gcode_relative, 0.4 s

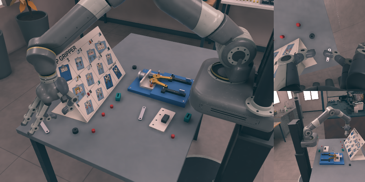R 621 332 101, -1 0 -100, 44 90 -1, 22, tips 0 -24 158, 30 122 159, 0 22 160, -30 125 157. Base. Camera 62 821 750, 33 -72 -61, -91 -42 0

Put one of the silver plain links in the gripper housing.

G91 G1 X68.8 Y33.3 Z-19.4
